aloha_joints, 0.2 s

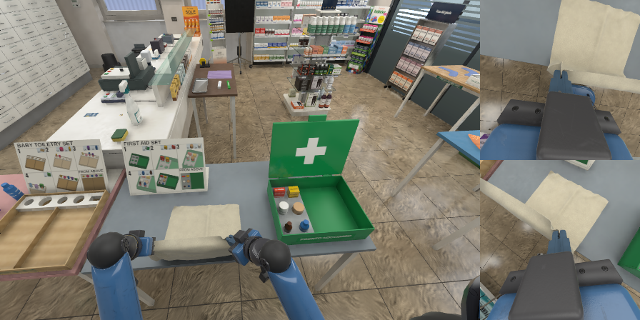R joints -27 -14 136 11 -77 -13, 409 -1 998, 53 48 -70, 67 -74 0, 3. L joints 14 -8 140 6 -108 -11, 411 274 1000, 42 0 -91, 0 -100 0, 2. Torso joints 717. Base. Camera 113 -7 1649, 73 -6 -68, -8 -100 0
[0.247, -0.145, 2.452, 0.113, -1.884, -0.191, 0.02, -0.476, -0.248, 2.368, 0.186, -1.347, -0.225, 0.03, 0.717, 0.000, 0.000, 0.000]

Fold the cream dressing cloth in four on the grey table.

[0.242, -0.132, 2.433, 0.108, -1.882, -0.189, 0.00, -0.472, -0.223, 2.351, 0.183, -1.377, -0.220, 0.04, 0.717, 0.000, 0.000, 0.000]
